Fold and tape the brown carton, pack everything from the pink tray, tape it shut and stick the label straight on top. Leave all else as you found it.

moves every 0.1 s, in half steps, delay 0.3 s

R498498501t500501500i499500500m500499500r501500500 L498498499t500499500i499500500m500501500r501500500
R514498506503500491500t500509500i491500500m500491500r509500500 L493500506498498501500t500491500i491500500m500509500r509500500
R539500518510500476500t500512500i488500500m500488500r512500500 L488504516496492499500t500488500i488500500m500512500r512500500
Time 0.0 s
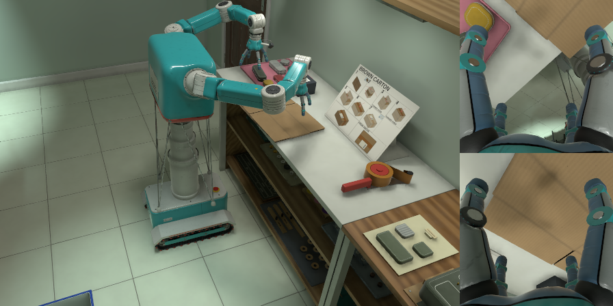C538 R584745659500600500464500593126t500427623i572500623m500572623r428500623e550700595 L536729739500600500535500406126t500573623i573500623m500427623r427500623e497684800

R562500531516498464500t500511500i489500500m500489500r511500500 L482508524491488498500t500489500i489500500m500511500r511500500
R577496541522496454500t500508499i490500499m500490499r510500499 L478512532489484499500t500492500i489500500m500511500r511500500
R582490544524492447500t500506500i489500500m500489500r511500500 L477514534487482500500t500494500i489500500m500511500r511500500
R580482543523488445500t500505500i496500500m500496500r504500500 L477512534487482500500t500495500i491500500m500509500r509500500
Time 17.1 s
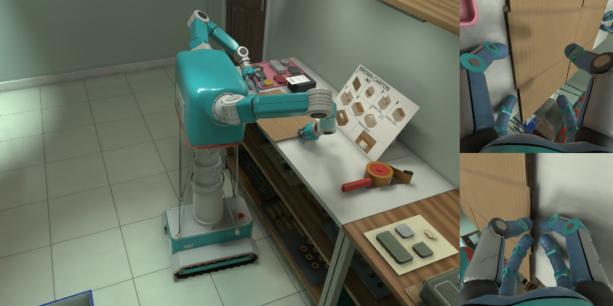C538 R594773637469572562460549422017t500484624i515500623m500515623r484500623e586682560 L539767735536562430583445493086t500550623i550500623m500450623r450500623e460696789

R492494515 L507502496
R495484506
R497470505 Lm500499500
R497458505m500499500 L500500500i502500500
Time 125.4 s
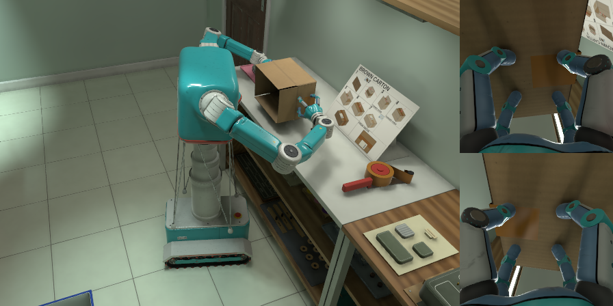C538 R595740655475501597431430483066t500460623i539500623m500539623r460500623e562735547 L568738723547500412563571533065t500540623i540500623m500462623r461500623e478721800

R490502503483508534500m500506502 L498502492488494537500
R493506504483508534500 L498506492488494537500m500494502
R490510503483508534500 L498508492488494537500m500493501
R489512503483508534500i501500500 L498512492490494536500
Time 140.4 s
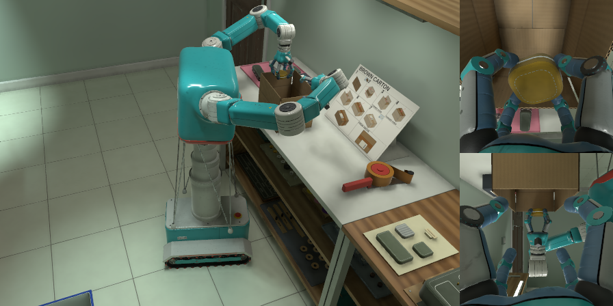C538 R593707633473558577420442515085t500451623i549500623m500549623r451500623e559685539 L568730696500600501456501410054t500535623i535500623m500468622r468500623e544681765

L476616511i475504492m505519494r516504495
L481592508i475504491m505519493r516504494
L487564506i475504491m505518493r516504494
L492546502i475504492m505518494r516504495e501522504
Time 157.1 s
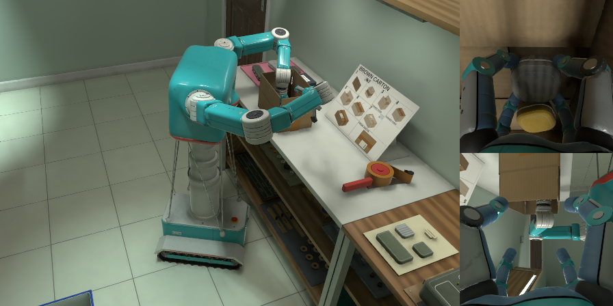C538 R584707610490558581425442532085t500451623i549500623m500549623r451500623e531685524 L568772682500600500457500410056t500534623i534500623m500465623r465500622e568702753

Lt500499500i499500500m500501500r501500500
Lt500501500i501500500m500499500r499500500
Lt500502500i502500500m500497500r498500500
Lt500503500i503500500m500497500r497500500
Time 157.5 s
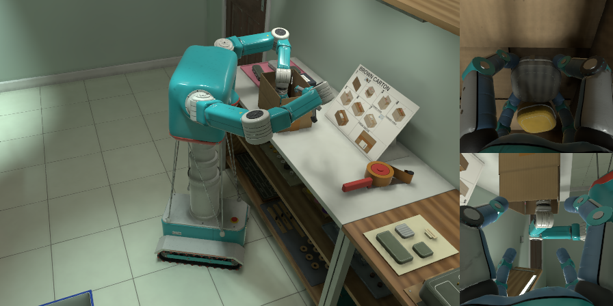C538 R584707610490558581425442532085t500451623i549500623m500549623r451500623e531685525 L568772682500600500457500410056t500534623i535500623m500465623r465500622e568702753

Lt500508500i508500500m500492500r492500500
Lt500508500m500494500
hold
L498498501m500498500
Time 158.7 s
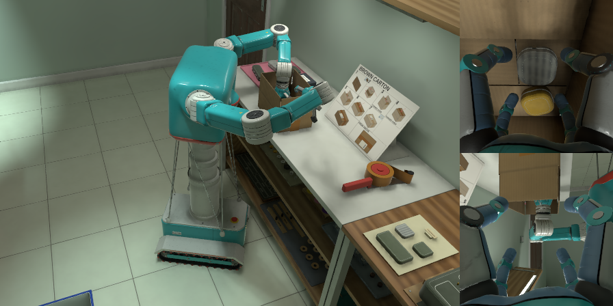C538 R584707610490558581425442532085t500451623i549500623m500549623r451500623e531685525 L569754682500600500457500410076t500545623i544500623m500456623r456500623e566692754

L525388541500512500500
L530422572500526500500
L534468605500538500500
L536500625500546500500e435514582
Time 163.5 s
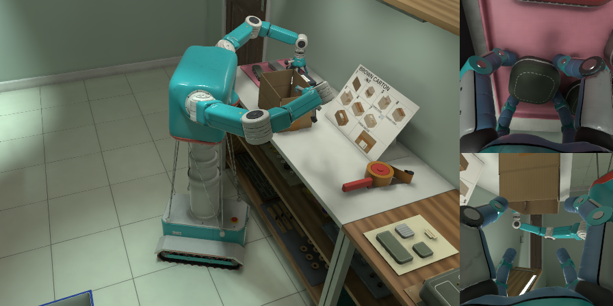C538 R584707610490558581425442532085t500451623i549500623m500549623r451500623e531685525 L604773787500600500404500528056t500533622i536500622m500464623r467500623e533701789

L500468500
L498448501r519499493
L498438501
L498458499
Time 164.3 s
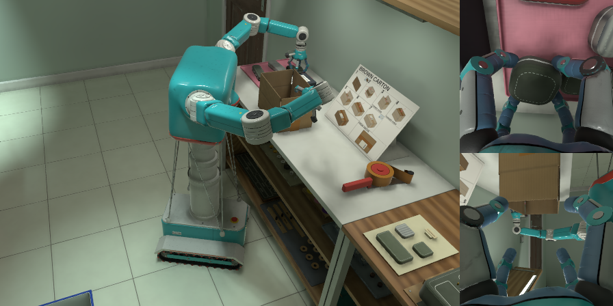C538 R584707610490558581425442532085t500451623i549500623m500549623r451500623e531685525 L604761787500600500404500528055t500532622i535500622m500464623r467500622e532697789

L493466483
L492434467
L489406449
L484392440500502500500e491462497
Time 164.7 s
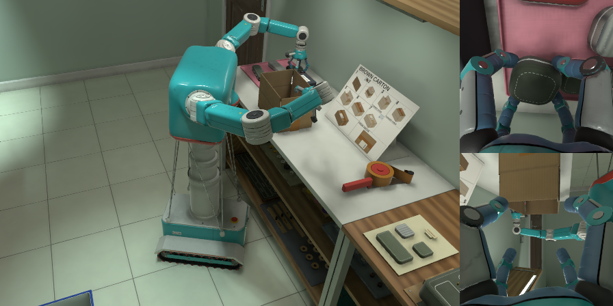C538 R584707610490558581425442532085t500451623i549500623m500549623r451500623e531685525 L603760787500600500404500528055t500532622i535500622m500464623r467500622e531696789

L484396432498514501500e496462493
L484412426498528501500i479499494r519499494e504478493
L483432422500544500500e510490493
L483448422500554500500e515488489
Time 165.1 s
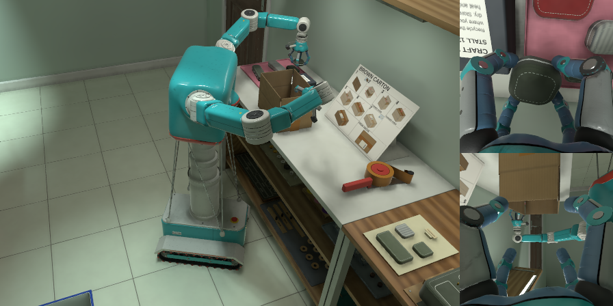C538 R584707610490558581425442532085t500451623i549500623m500549623r451500623e531685525 L600738773500600500405500532055t500532622i535500622m500464623r467500622e529688789

L484456419500558500500i479499494r519499494
L483460415498558501500i479499494r519499494
L479472402498558501500i479499494r519499494
L474484387500556500500i479499494r519499494
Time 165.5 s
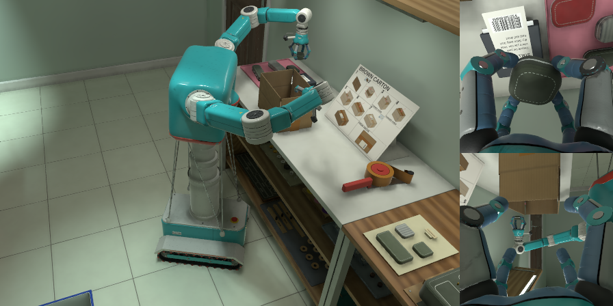C538 R584707610490558581425442532085t500451623i549500623m500549623r451500623e531685525 L597726758500600500420500561055t500532622i535500622m500464623r467500622e532686786

L469492376500556500500i479499494m499523493r519499494
L468496374500556500500i479499494m499523493r519498494
L468498374498556501500i479499494m499523493r519498494e562500450
L468496374498554501500i479499494m499523493r519498494e564496441
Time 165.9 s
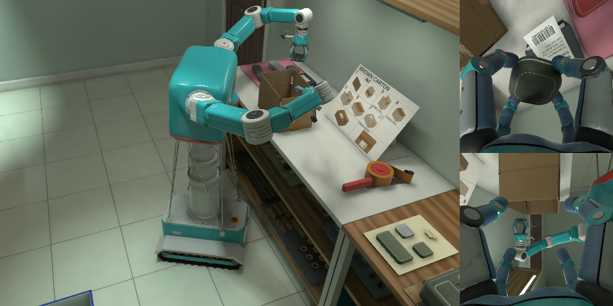C538 R584707610490558581425442532085t500451623i549500623m500549623r451500623e531685525 L591722732500600500458500591055t500532622i535500622m500464623r467500622e540686781

L466496372500554500500i479499494m499523493r519498494e567496430
L466498372500554500500i479499494m499523493r519498494e567500419
L468498374498554501500i479499494m499523493r519498494e565502409
L469502378498552501500i479499493m499523493r519498494e557502405
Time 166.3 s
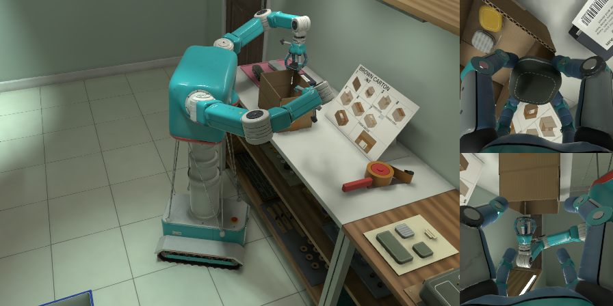C538 R584707610490558581425442532085t500451623i549500623m500549623r451500623e531685525 L585721708500600500494500600055t500532622i535500622m500464623r467500622e554685768

L471530392500544500500i479498493m499523493r519498494e548512410
L478562413500532500500i479498493m499523493r519498494
L484594440498516501500i479498494m499523493r519498494
L489614464i479498494m499523493r519498494
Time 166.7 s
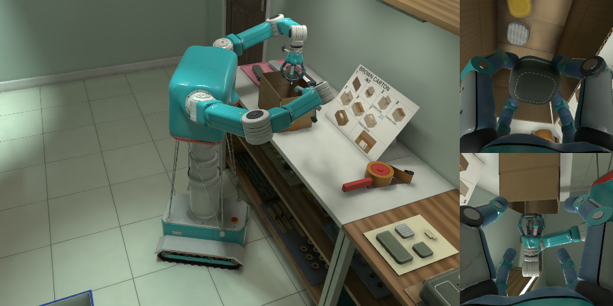C538 R584707610490558581425442532085t500451623i549500623m500549623r451500623e531685525 L578723681500600500534500594055t500532622i535500622m500464623r467500622e567686748

L490624474i479498493m499523493r519498494
L491620478499500498500i479498493m499523493r519498494
L491596484i479498493m499523493r519498494
L493566492i479498493m499523493r519498494
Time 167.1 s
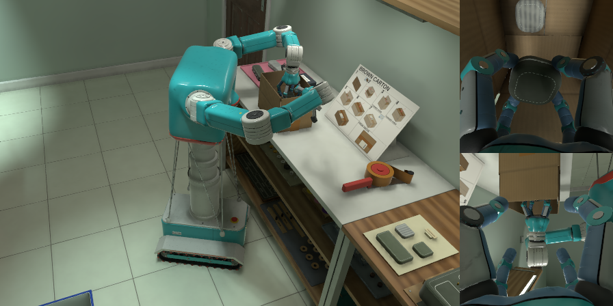C538 R584707610490558581425442532085t500451623i549500623m500549623r451500623e531685525 L575745669499600500543500590055t500532622i535500622m500464623r467500622e572700741

L495548497i479498493m499523493r519498494e500524494
L498540501i479498493m499523493r519498494e499518498
L500532500i479498493m499523493r519498494
L498526501i479498493m499523493r519498494
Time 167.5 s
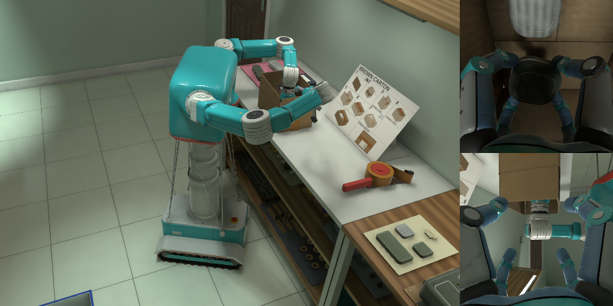C538 R584707610490558581425442532085t500451623i549500623m500549623r451500623e531685525 L574766666500600500544500590055t500532622i535500622m500464623r467500622e573709738

Li479498493m499523493r519498494
L498500501i479498493m498523493r519498494
Li479498493m498523493r519498494
Li479498493m498523493r519497494
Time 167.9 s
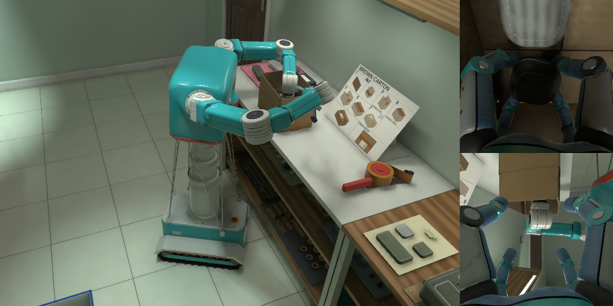C538 R584707610490558581425442532085t500451623i549500623m500549623r451500623e531685525 L574772666500600500544500590055t500532622i535500622m500464623r467500622e573712738

L498498501t500491497i484498496m499517495r514498496
Lt500497499i494499499m500506499r505499499
Lt500501500i501500500m500499500r499500500
Lt500502500i502500500m500498500r498500500
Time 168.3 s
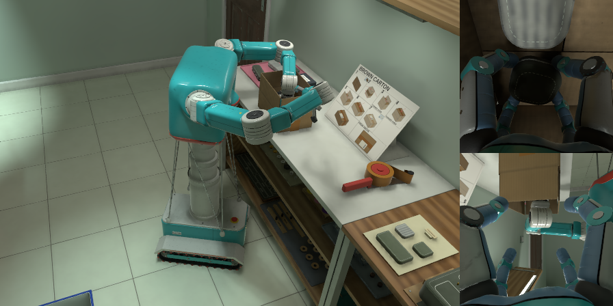C538 R584707610490558581425442532085t500451623i549500623m500549623r451500623e531685525 L574772666500600500543500590056t500533622i536500623m500464623r467500623e573712738

Lt500503500i503500500m500497500r497500500
Lt500504500i504500500m500496500r496500500
Lt500508500i508500500m500493500r491500500
Lt500508500i505500500m500495500
Lt500506501
Li501500500
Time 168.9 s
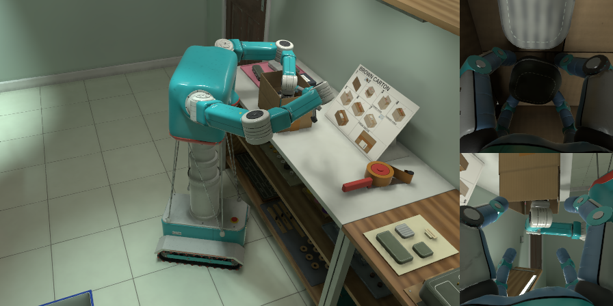C538 R584707610490558581425442532085t500451623i549500623m500549623r451500623e531685525 L574772666500600500544500590069t500540622i542500623m500458623r460500623e573712738

L500490500
L500460500
L501422502
L502390506
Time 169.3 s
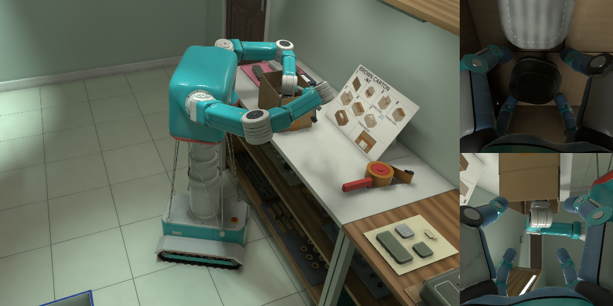C538 R584707610490558581425442532085t500451623i549500623m500549623r451500623e531685525 L574770666500600500544500590075t500544623i544500623m500456623r456500623e573712738

L503370511
L504364522
L505368532
L502382554e475436541
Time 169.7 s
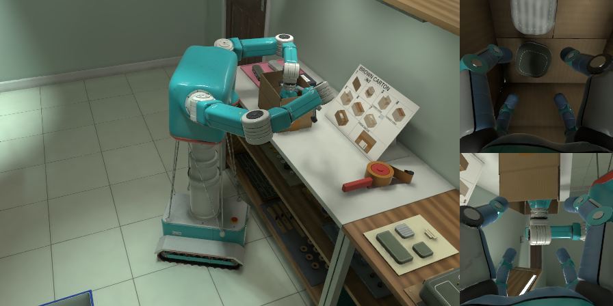C538 R584707610490558581425442532085t500451623i549500623m500549623r451500623e531685525 L575750667500600500544500590075t500544623i544500623m500456623r456500623e572700740

L493404575e465448563
L481446602500502500500e451476594
L471486624
L465504634501502502500
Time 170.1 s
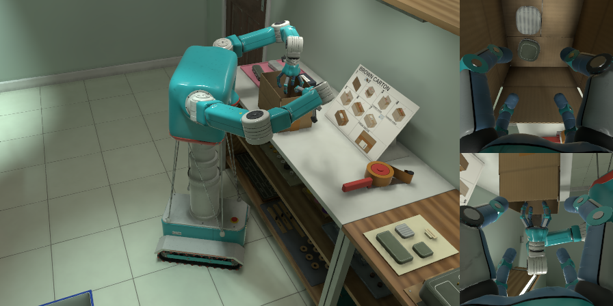C538 R584707610490558581425442532085t500451623i549500623m500549623r451500623e531685525 L575723681501600500544500590075t500544623i544500623m500456623r456500623e567686749

L467504631501504502500
L467504631
L465502634502502499500
L465498634502502499500
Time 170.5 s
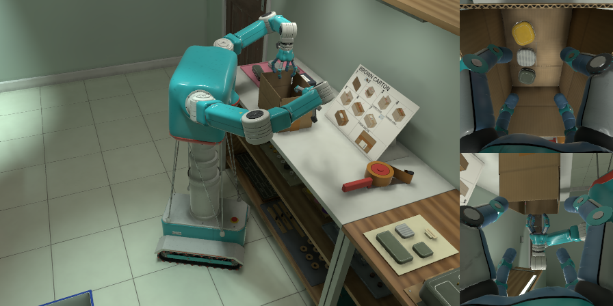C538 R584707610490558581425442532085t500451623i549500623m500549623r451500623e531685525 L569724706500600499546500589075t500544623i544500623m500456623r456500623e549687775

L467498631500502500500
L467500633500502500500
L467506633502504499500
L467528627e374466490
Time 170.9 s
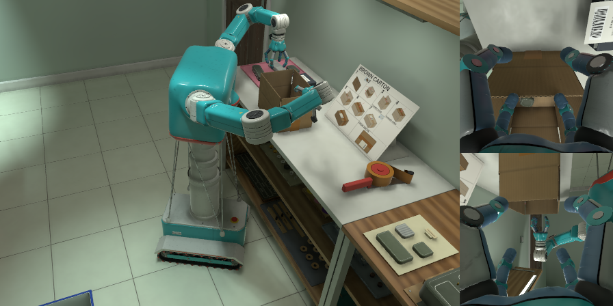C538 R584707610490558581425442532085t500451623i549500623m500549623r451500623e531685525 L562725735500600499547501588075t500544623i544500623m500456623r456500623e517682791

L469552620502502499500
L472566615502502499500
L471572611
L470574609502502499500
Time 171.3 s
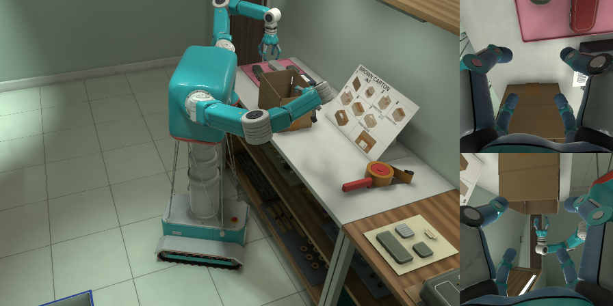C538 R584707610490558581425442532085t500451623i549500623m500549623r451500623e531685525 L556731763500600499548501587075t500544623i544500623m500456623r456500623e488674790

L472570607502504499500
L478556586
L486536557
L492516528
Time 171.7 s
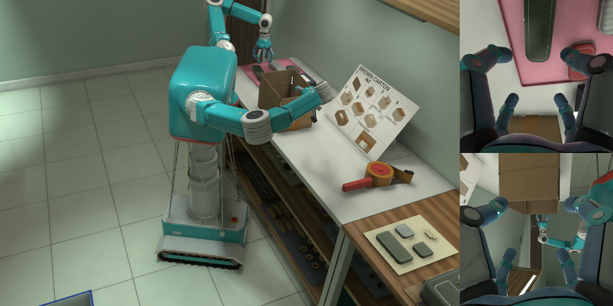C538 R584707610490558581425442532085t500451623i549500623m500549623r451500623e531685525 L549749789500600499550501586075t500544623i544500623m500456623r456500623e480672788

L496504507
hold
hold
hold
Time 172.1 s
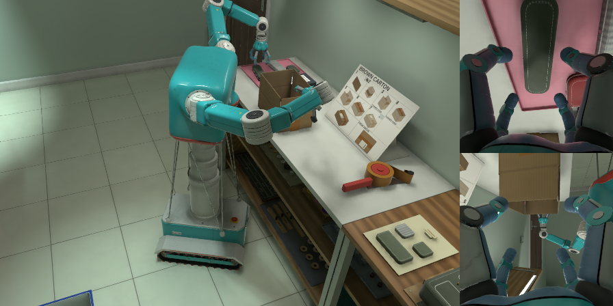C538 R584707610490558581425442532085t500451623i549500623m500549623r451500623e531685525 L548753794500600500550500586075t500544623i544500623m500456623r456500623e481672788

hold
L499498498
hold
L500498500
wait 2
L502512499t500504500i504500500m500496500r496500500
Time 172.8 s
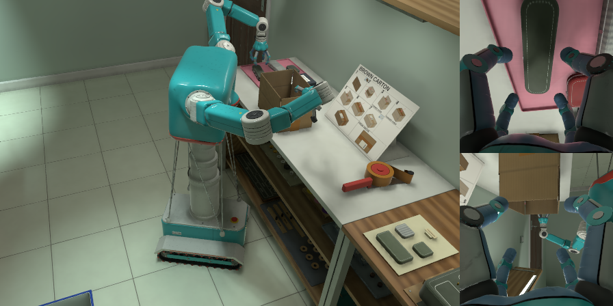C538 R584707610490558581425442532085t500451623i549500623m500549623r451500623e531685525 L548753794500600500550500586075t500544623i544500623m500456623r456500623e481672788

L504528501t500512500i513500500m500487500r487500500
L504542501t500513500i513500500m500487500r487500500
L504550501t500509500i510500500m500490500r490500500
L502552499
L500550500
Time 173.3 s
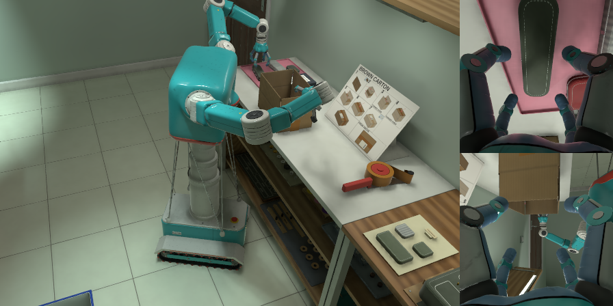C538 R584707610490558581425442532085t500451623i549500623m500549623r451500623e531685525 L549758794500600500550500586089t500552623i551500623m500449623r449500623e484673789

L500540500
L498526501
L498512501
hold
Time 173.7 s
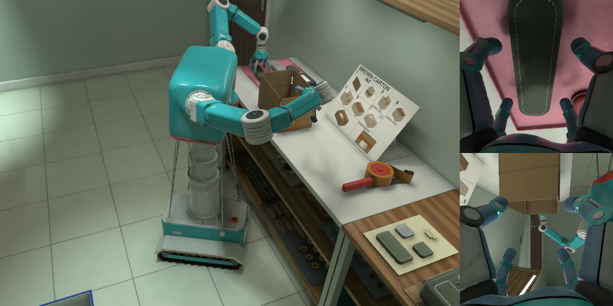C538 R584707610490558581425442532085t500451623i549500623m500549623r451500623e531685525 L549769794500600500550500586102t500558623i558500623m500442623r442500623e489675791

hold
hold
Lt500491500i491500500m500509500r509500500
Lt500487500i487500500m500512500r513500500
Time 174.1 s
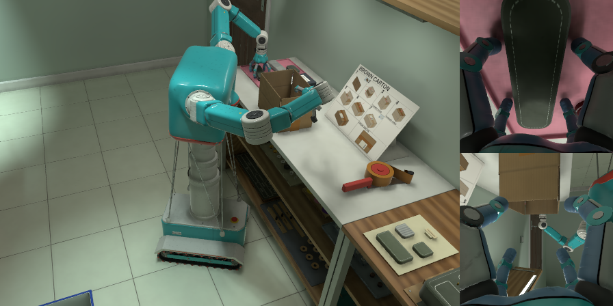C538 R584707610490558581425442532085t500451623i549500623m500549623r451500623e531685525 L549772794500600500550500586101t500557623i557500623m500443623r443500623e490676791

Li487500500m500512500r513500500
Li488500500m500512500r512500500
Lt500497500i488500500m500512500r512500500
Lt500507500i499500500m500501500r503500500
Lt500501500i492500499m500508499r509500499
